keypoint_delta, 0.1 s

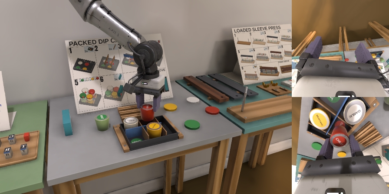R 5 338 660, 0 100 0, -91 0 41, 47. L 437 175 325, 0 100 0, -100 0 -1, 94. Base. Camera 1231, 0 42 91, 100 1 0

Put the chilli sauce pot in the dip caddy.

R500503500491501504508501496 L500500500 B500500500
